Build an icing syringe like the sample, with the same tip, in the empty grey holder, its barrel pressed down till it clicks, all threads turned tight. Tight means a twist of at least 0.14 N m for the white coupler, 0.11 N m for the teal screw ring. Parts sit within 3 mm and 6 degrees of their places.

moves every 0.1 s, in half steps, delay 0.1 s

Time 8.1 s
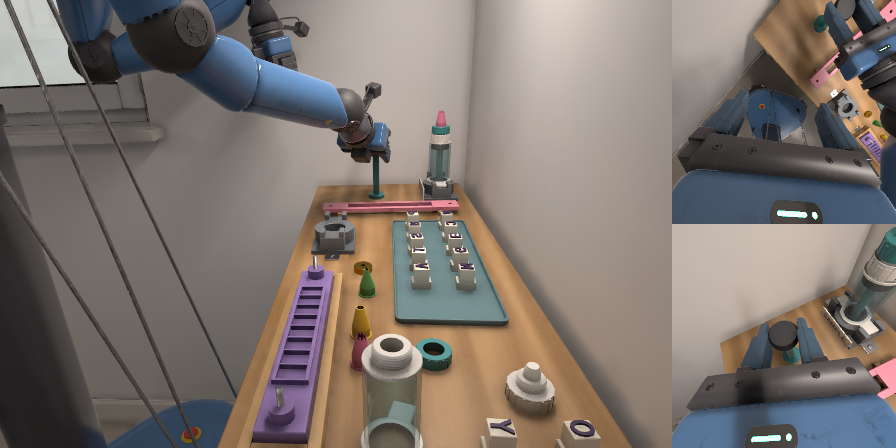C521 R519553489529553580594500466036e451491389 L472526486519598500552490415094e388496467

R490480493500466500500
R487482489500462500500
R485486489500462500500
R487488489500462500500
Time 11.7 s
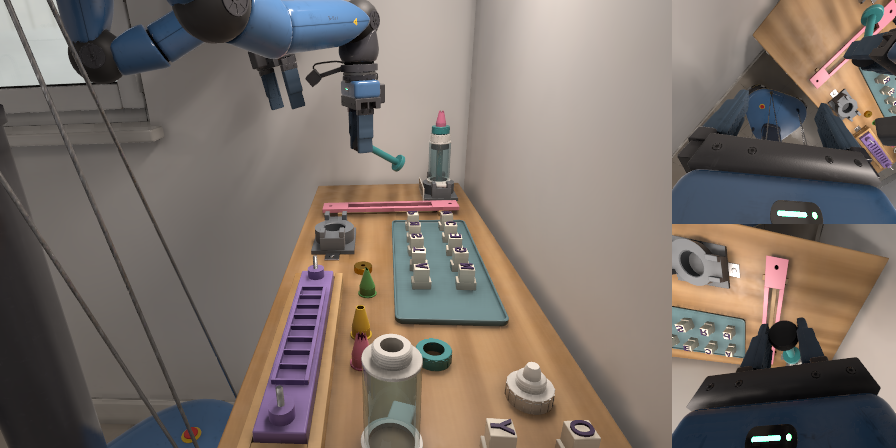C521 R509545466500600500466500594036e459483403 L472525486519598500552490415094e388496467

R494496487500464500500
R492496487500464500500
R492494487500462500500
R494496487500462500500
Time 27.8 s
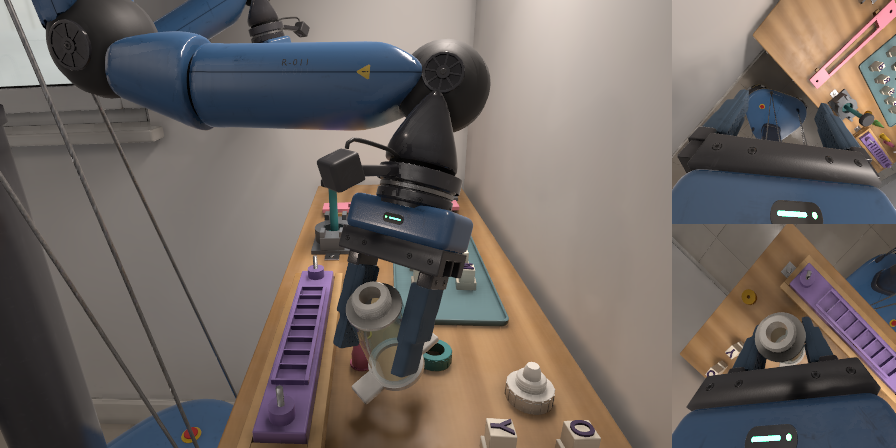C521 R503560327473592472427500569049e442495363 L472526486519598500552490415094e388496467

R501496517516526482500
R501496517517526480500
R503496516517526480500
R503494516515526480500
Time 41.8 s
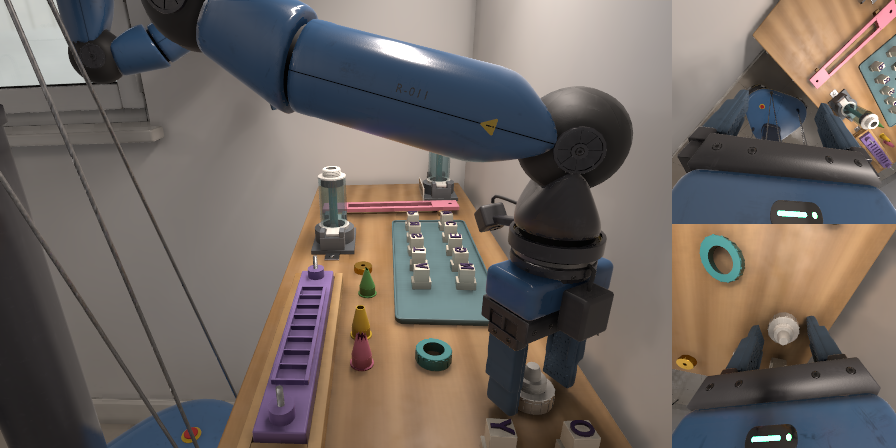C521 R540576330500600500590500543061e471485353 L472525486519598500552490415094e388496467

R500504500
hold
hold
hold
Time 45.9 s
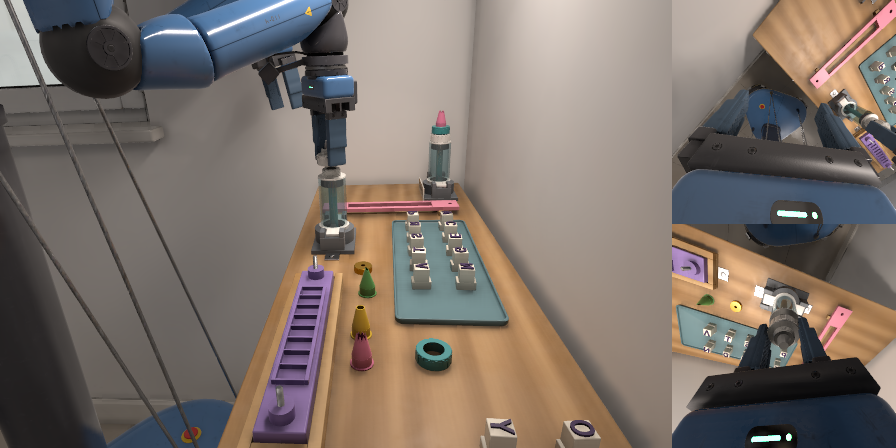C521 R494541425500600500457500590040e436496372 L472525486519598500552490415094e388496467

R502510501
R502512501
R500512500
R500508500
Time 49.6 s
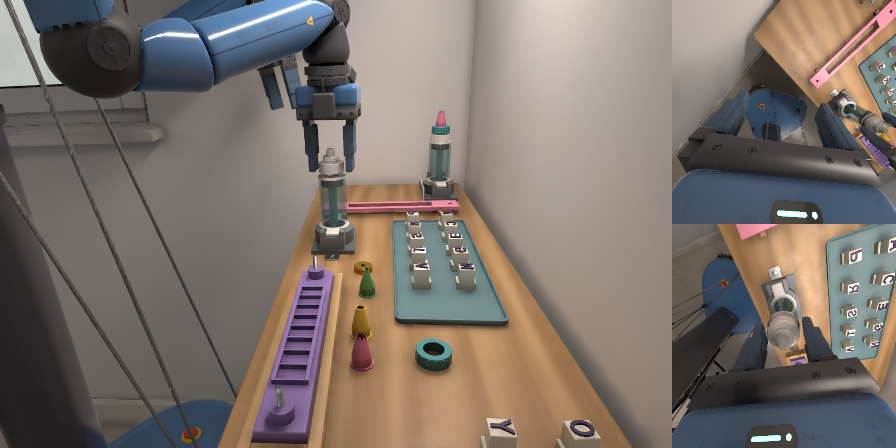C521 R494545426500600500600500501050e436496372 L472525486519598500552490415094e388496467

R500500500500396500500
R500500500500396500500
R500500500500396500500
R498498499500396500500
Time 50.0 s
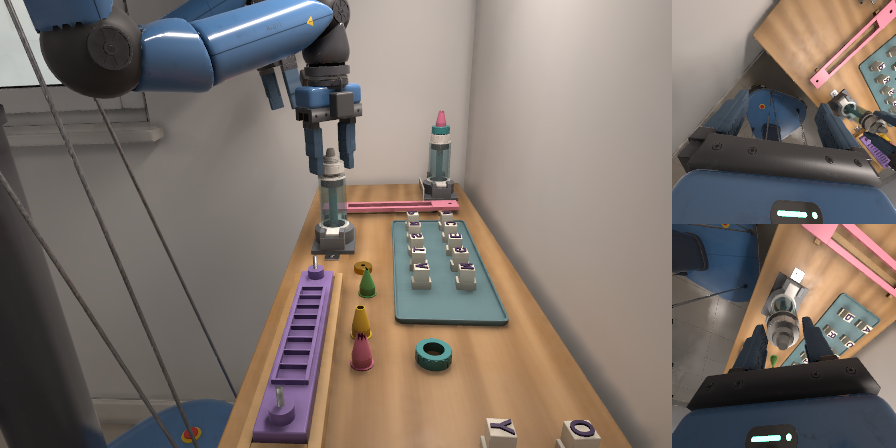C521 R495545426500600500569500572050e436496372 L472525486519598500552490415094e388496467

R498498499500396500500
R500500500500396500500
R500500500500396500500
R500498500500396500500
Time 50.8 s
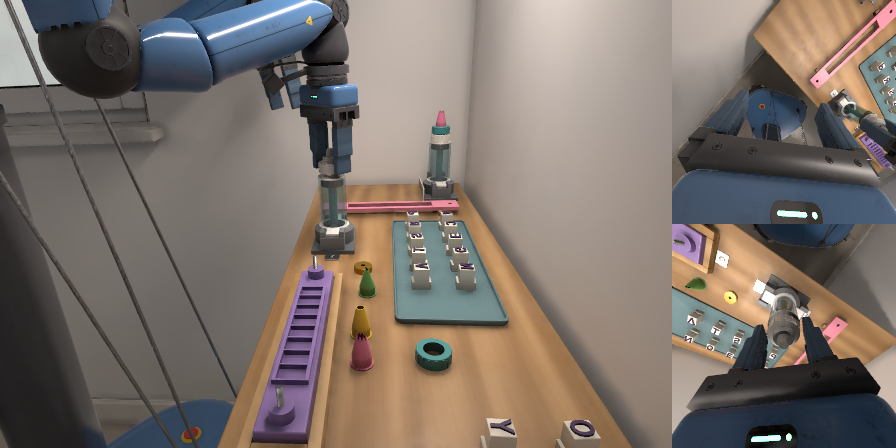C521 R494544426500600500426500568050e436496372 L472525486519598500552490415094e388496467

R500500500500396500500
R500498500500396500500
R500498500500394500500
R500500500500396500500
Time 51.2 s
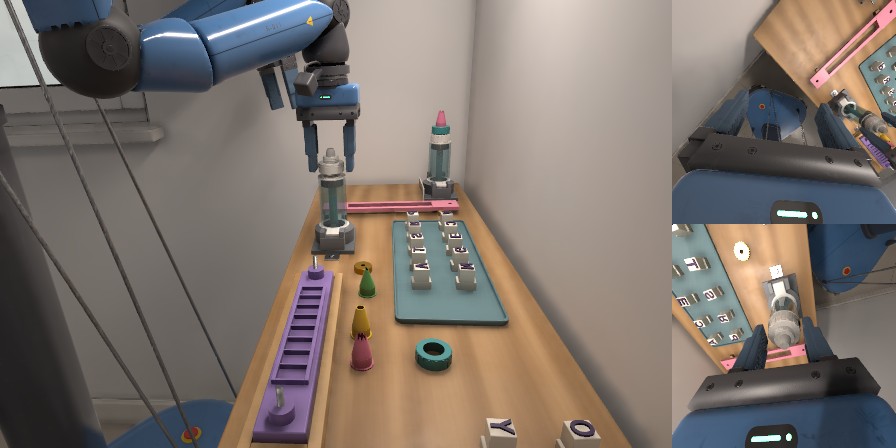C521 R494544426500600500400500494050e436496372 L472525486519598500552490415094e388496467

R500500500500396500500
R500498500500394500500
R500500500501396498500
R500500500501396498500
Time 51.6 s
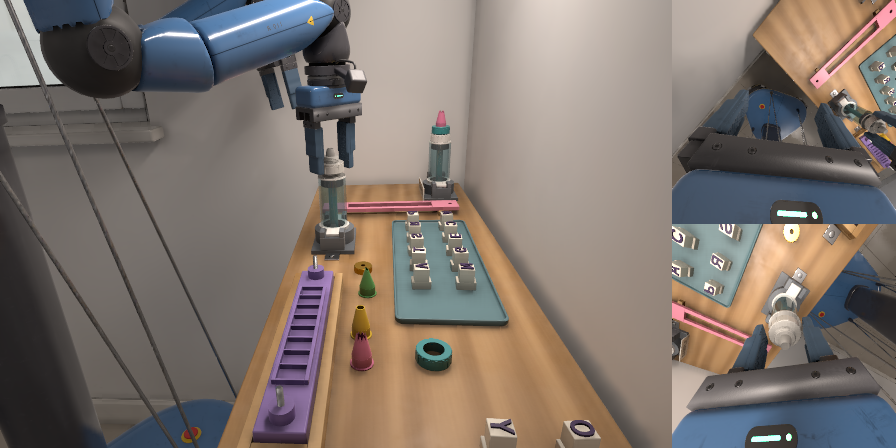C521 R495544426500600500435500424050e436496372 L472525486519598500552490415094e388496467

R498500499500396500500
R500498500500396500500
R500500500500400500485
R500500500500432500500
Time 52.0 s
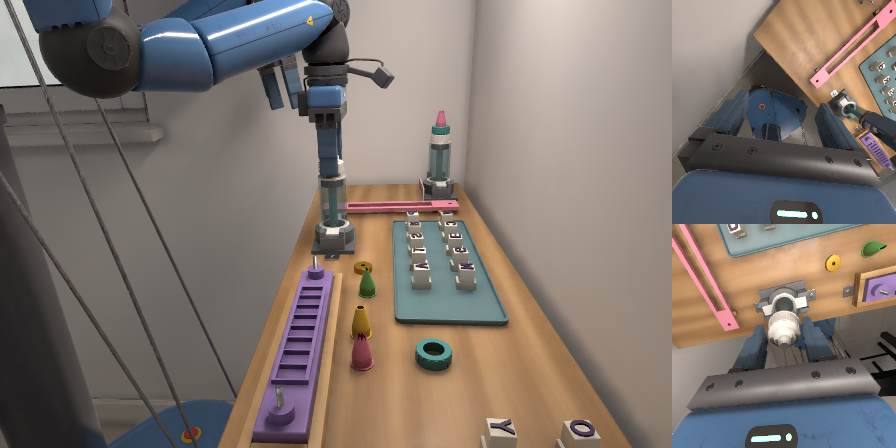C521 R495544426500600500507500400050e436496372 L472525486519598500552490415094e388496467

R500500500500472500500
hold
hold
hold
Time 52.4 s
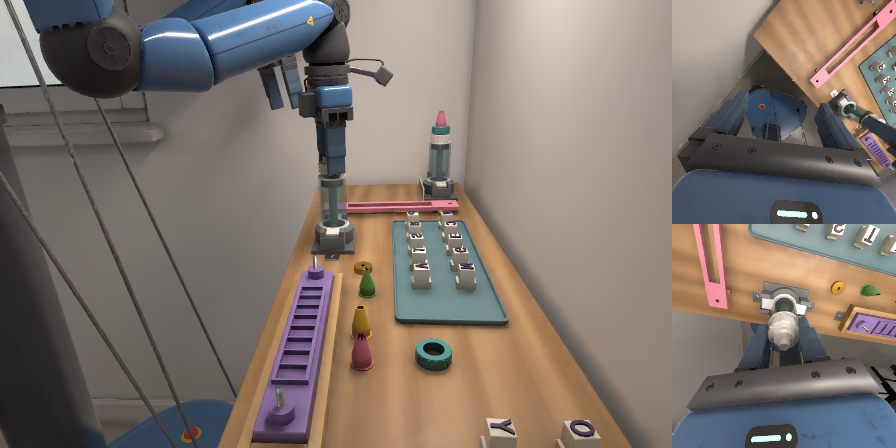C521 R495544426500600500529500404040e436496372 L472525486519598500552490415094e388496467

hold
R500500500500544500500
R500500500500588500500
R500502500500602500500
R500502500500604500500
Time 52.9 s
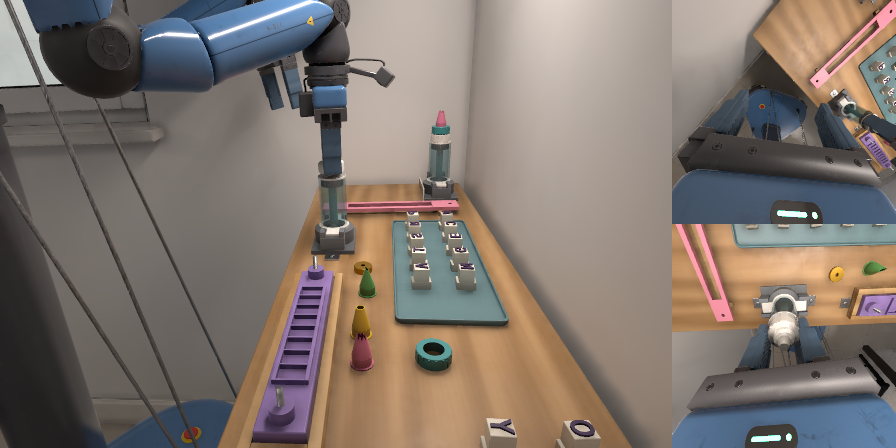C521 R495544425500600500487500401040e436496372 L472525486519598500552490415094e388496467

R499502502500604500500
R499502502500606500500
R499502502500606500500
R499502502500604500500
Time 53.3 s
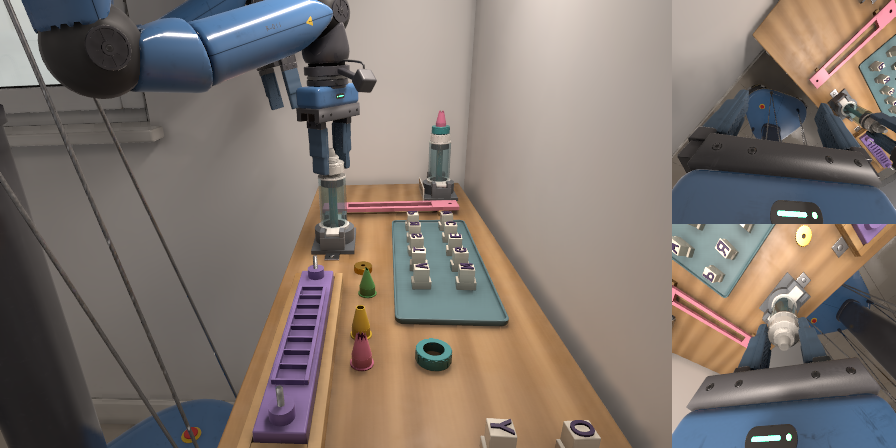C521 R494545425500600500419500441040e436496372 L472525485519598500552490415094e388496467

R499502502500604500500
R501502503500604500500
R501502503500604500500
R501502503500604500500
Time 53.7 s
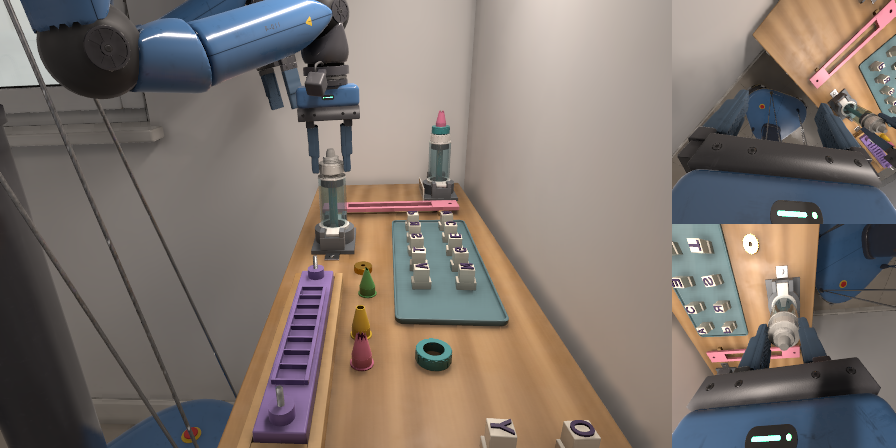C521 R494545425500600500401500516040e436496372 L472525485519598500552490415094e388496467

R501502503500604500500
R501502503500604500500
R503502503500606500500
R503502503500606500500
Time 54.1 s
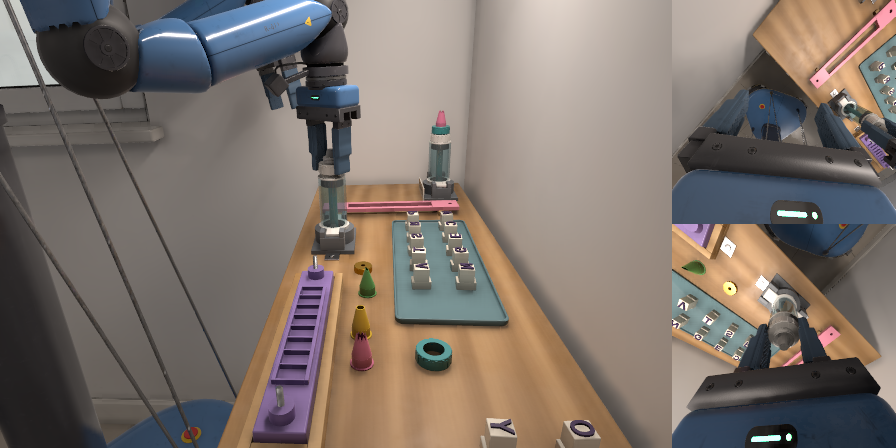C521 R494545425500600500442500582040e436496372 L471525486519598500552490415094e388496467

R504502501500604500500
R504502501502604501500
R504502501500604500500
R504502501500606500500
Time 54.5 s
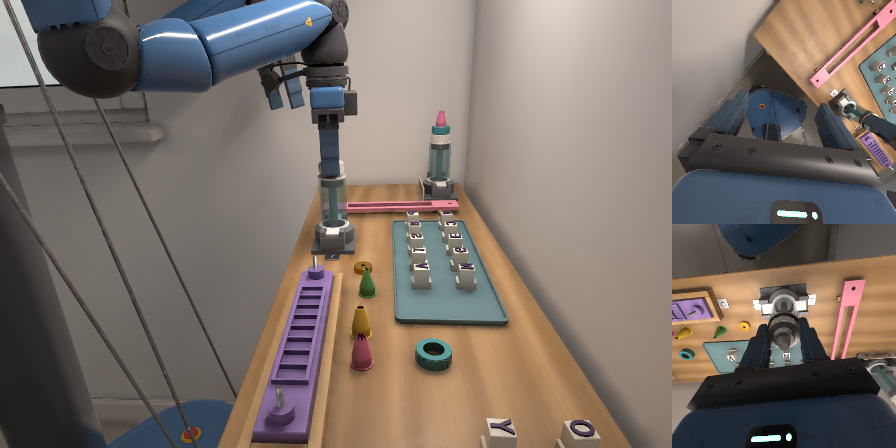C521 R494545425500600500518500598040e436496372 L471525486519598500552490415094e388496467

R504502501501606498500
R503502499500604500500
R503504499500604500500
R503504499500604500500
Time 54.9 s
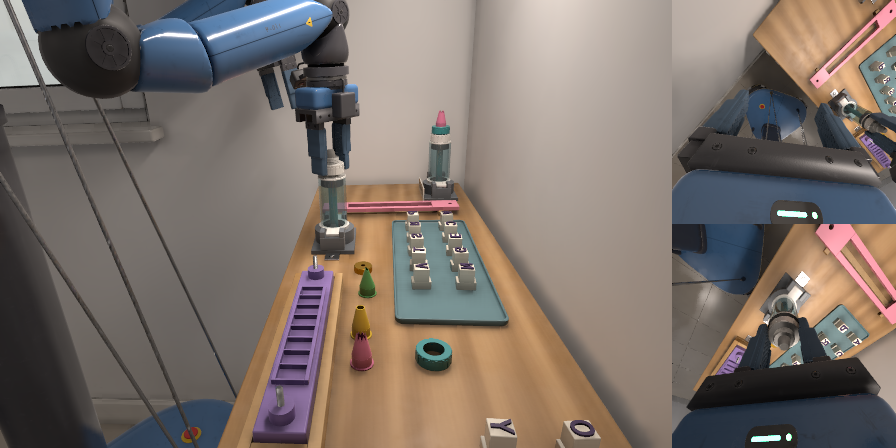C521 R494545426499600500583500555040e436496372 L472525486519598500552490415094e388496467

R503504499500606500500
R503504499498606499500
R503504499498604499500
R501504498500598500510
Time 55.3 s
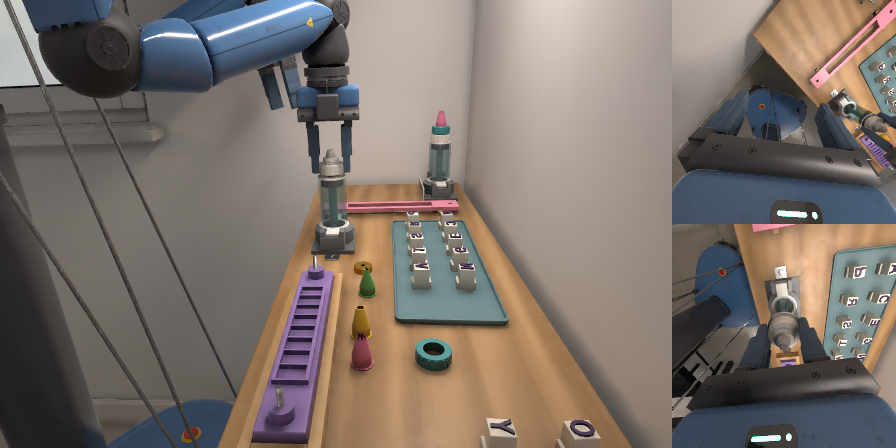C521 R494545426500600500598500479040e436496372 L472525486519598500552490415094e388496467

R501504498500560500500
R501502498498520499500
hold
R500502500
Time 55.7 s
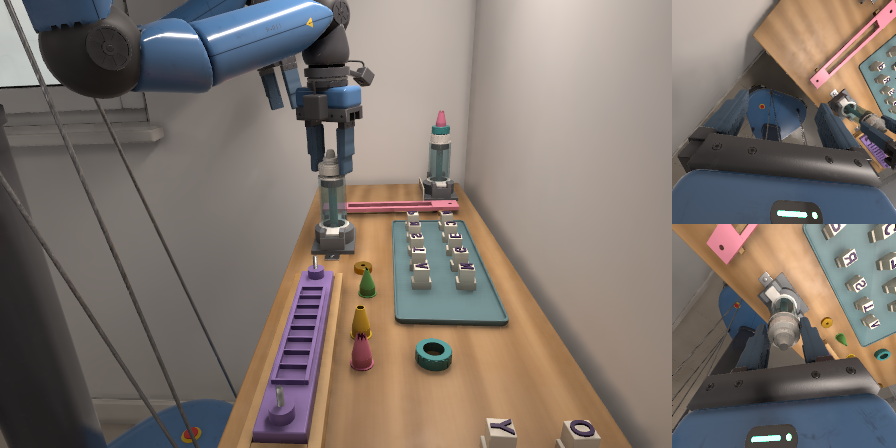C521 R494545426500600500583500445050e436496372 L472526486519598500552490415094e388496467

hold
hold
hold
R500498500502456501500
R500498500502412501500
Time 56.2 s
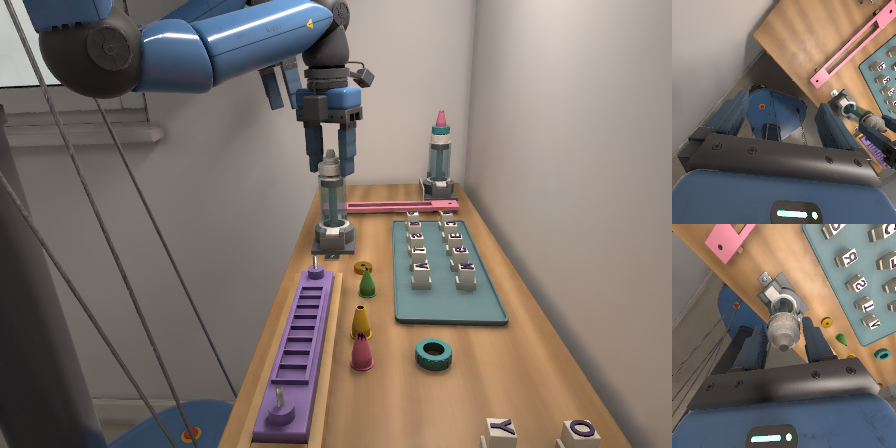C521 R494545426500600500586500449050e436496372 L472525486519598500552490415094e388496467

R500500500500396500500
R500500500500396500500
R500498500500396500500
R500498500500396500500
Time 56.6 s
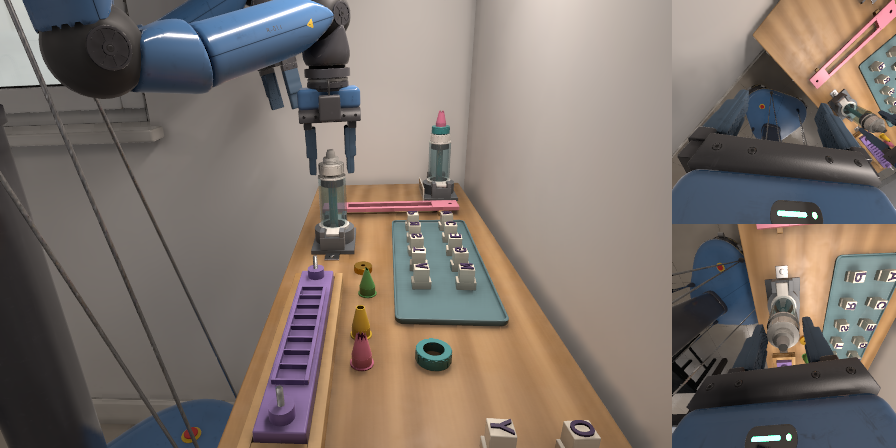C521 R495545426500600500597500524050e436496372 L472525486519598500552490415094e388496467

R500500500500396500500
R500500500500394500500
R500500500500394500500
R498498499500396500500
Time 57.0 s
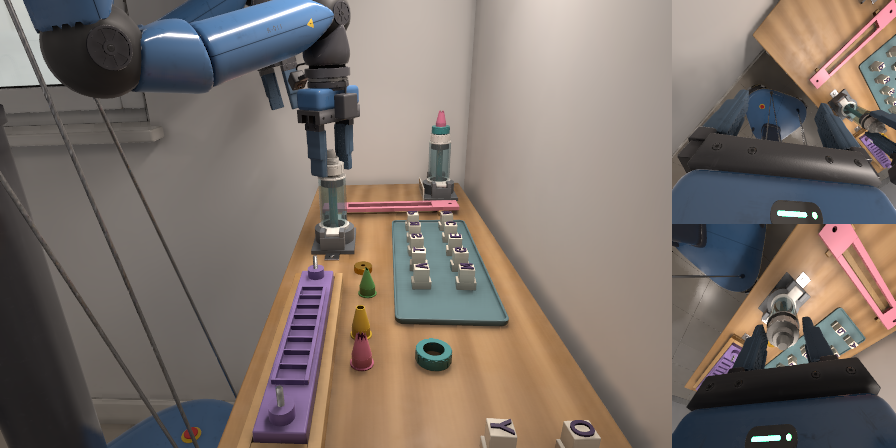C521 R495545426500600500550500587050e436496372 L472525486519598500552490415094e388496467

R498498499500396500500
R500500500500396500500
R500500500500396500500
R500498500500396500500
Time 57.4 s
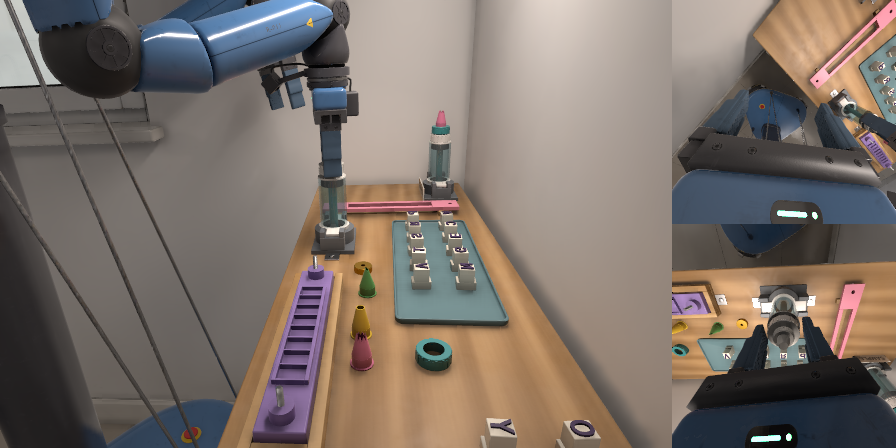C521 R494545426500600500473500596050e436496372 L472525486519598500552490415094e388496467

R500498500500396500500
R500500500500394500500
R500500500500396500500
R500498500500396500500
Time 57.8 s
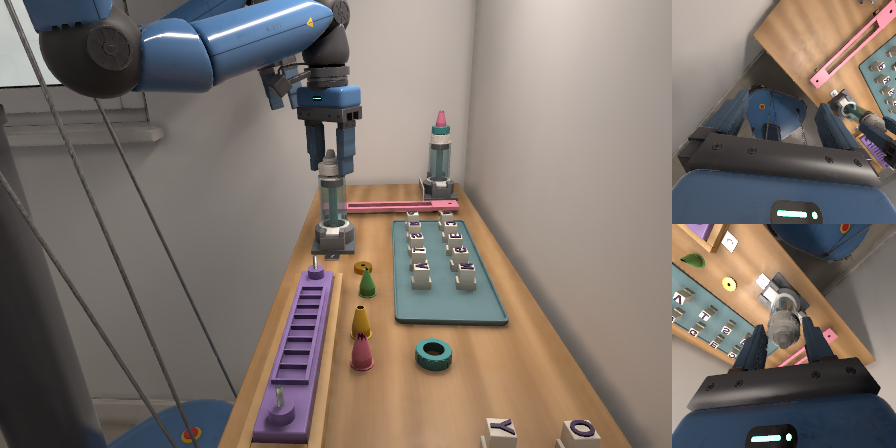C521 R494545426500600500412500548050e436496372 L472525486519598500552490415094e388496467

R500498500500396500500
R500500500500396500500
R500500500500394500500
R500498500500396500500
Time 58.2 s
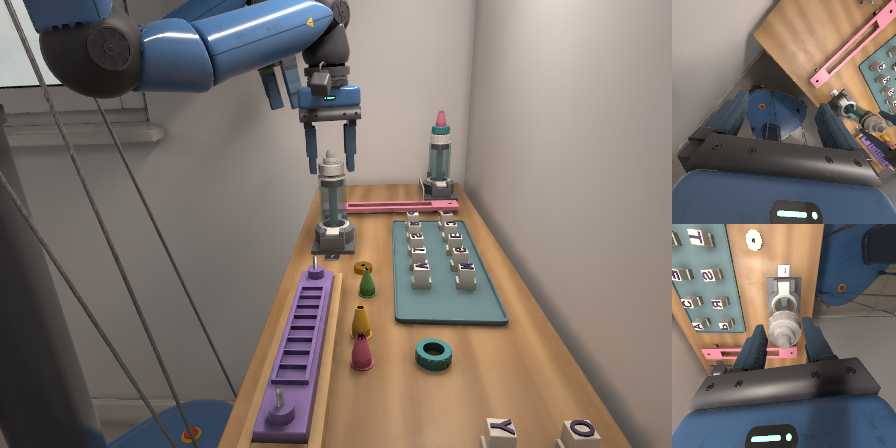C521 R495545426500600500404500471050e436496372 L472525486519598500552490415094e388496467

R500498500500396500500
R500500500500396500500
R498500499500396500500
R498500499500396500500
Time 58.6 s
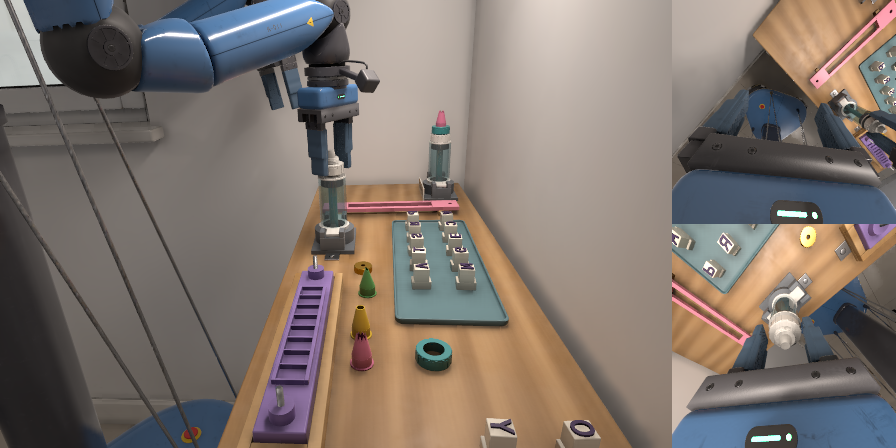C521 R495545426500600500454500411050e436496372 L472525486519598500552490415094e388496467

R500500500500396500500
R500500500502404501485
R500500500502440501500
R501500498500478500500
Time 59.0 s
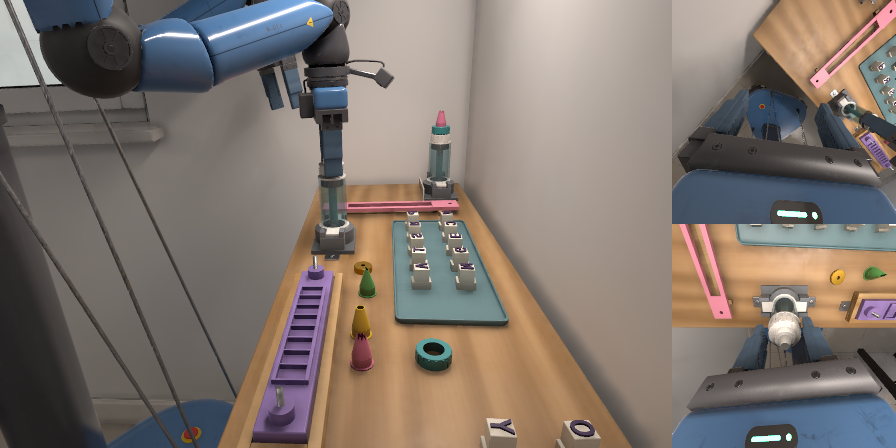C521 R494545426500600500525500403049e436496372 L472525486519598500552490415094e388496467

hold
hold
hold
R500498500500500500494
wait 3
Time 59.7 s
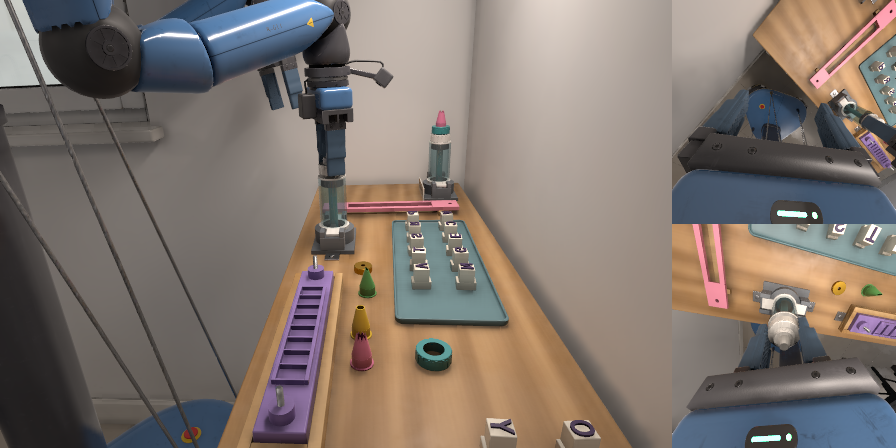C521 R494545426500600500529500404040e436496372 L472525486519598500552490415094e388496467

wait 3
R500498500500544500500
R500498500500588500500
R500500500500604500500
R500500500500606500500
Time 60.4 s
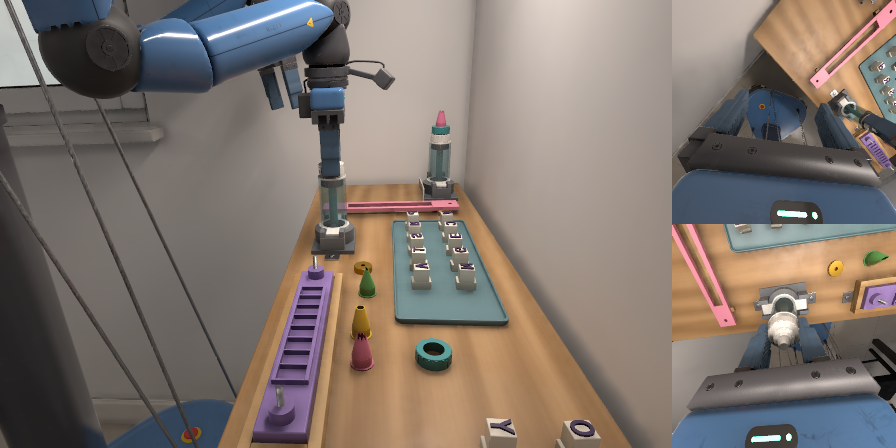C521 R494545425500600501477500403040e436496372 L472525486519598500552490415094e388496467

R500500500500604500500
R499500502500604500500
R499500502500604500500
R499500502500604500500
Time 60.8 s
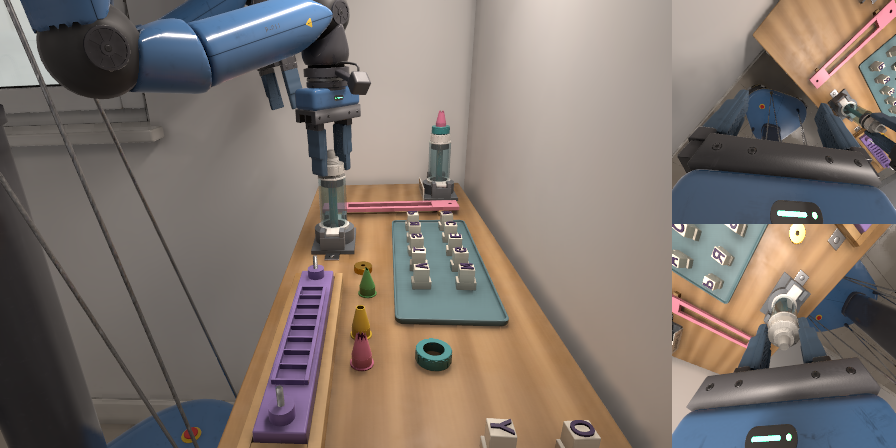C521 R494545425500600500414500449040e436496372 L472525486519598500552490415094e388496467

R499500502499604502500
R499500502499606502500
R501500503500606500500
R501500503499604502500
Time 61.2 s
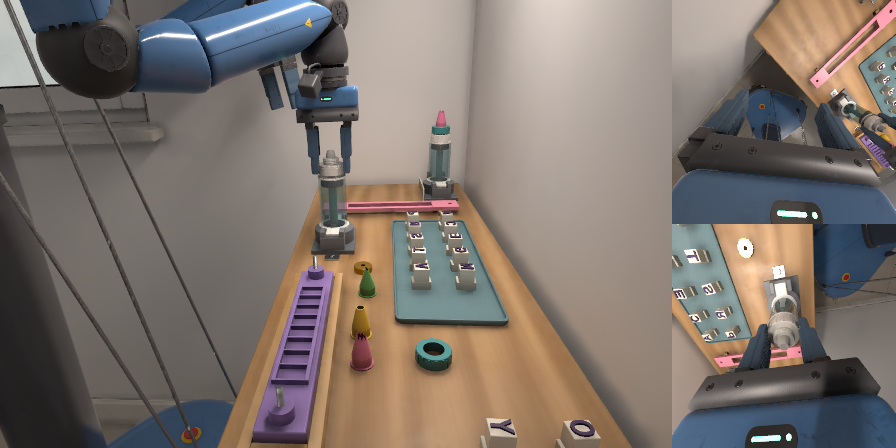C521 R494545425501600500403501526040e435496372 L472525486519598500552490415094e388496467

R501500503501604503500
R501500503502606501500
R501500503502604501500
R501500503502604501500
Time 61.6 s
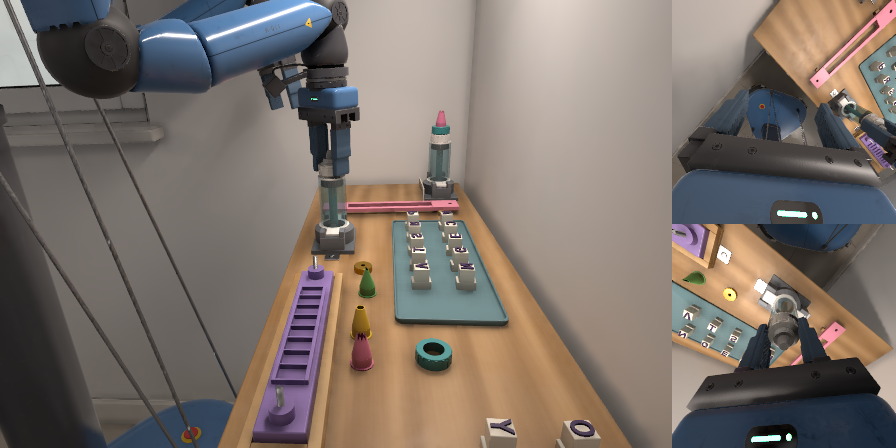C521 R494545425500600500451500587040e436496372 L472525486519598500552490415094e388496467

R502500501502604501500
R502500501502604501500
R502500501502606501500
R502500501502606501500
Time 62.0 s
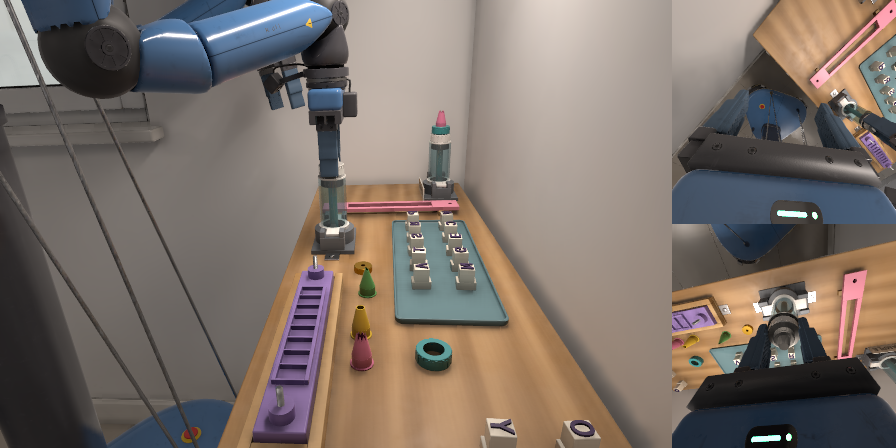C521 R494545425500600500528500596040e436496372 L472525486519598500552490415094e388496467

R502500501500604500500
R502500501501604498500
R502502501501604498500
R502502501500606500500
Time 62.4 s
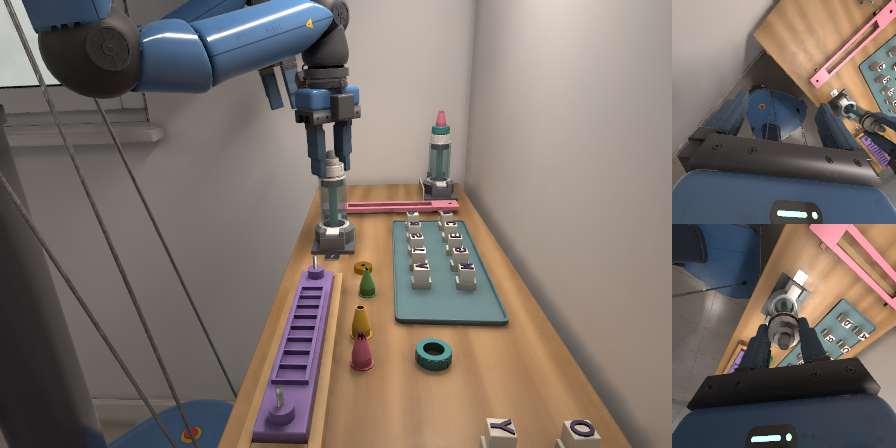C521 R494545426500600500588500547040e436496372 L472525486519598500552490415094e388496467

R503502499501606498500
R503502499501604498500
R503502499500604500500
R500502500500598500510
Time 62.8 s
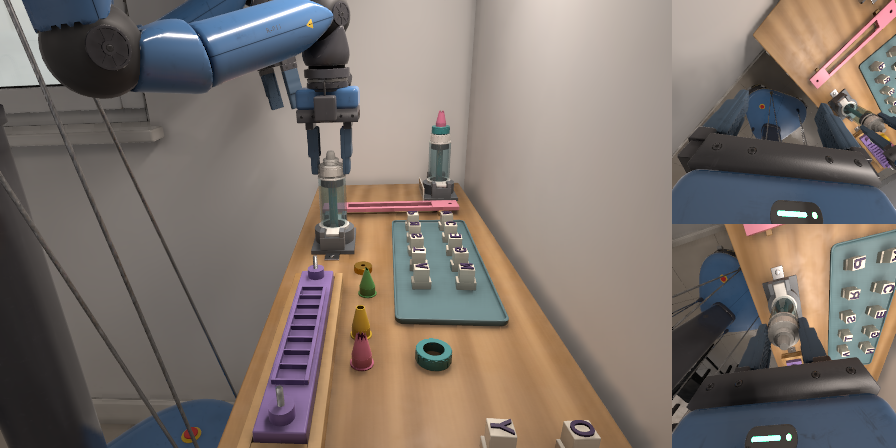C521 R494545426499600500595501469040e436496372 L472525486519598500552490415094e388496467

R500502500500560500500
R500500500500520500500
hold
hold
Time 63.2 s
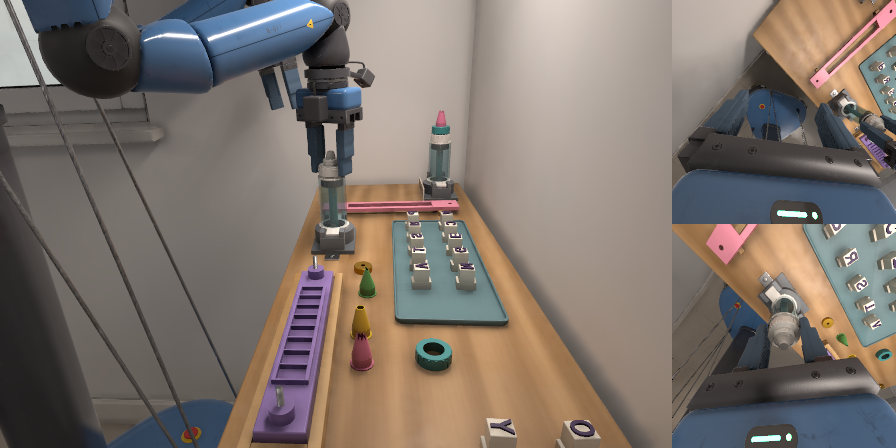C521 R494546426500600500583501445050e436496372 L472526486519598500552490415094e388496467

hold
hold
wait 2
R500500500501456498500
R500500500501412498500
